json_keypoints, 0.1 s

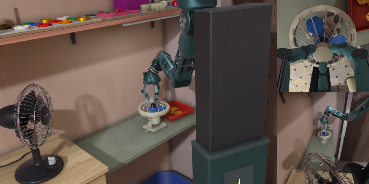R 577 -2 968, 0 1 -100, -47 -89 -1, 34, tips 0 -25 152, 22 13 152, -22 13 152. Base. Camera -799 524 1549, 89 -29 -34, -33 -94 -9
{"arm": {"points": [577.1, -3.1, 1087.7, 590.0, 21.4, 967.9, 565.0, -26.3, 967.5], "thumb": [0.0, -24.6, 151.6], "index": [21.9, 12.7, 151.9], "middle": [-22.3, 12.9, 151.7]}, "base": [0.0, 0.0, 0.000]}

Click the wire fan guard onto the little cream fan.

{"arm": {"points": [578.3, -2.8, 1080.4, 587.7, 15.1, 960.5, 569.7, -19.3, 960.3], "thumb": [0.0, 10.1, 129.6], "index": [-19.6, -11.0, 116.7], "middle": [18.7, -11.1, 117.8]}, "base": [0.1, 0.0, 0.000]}
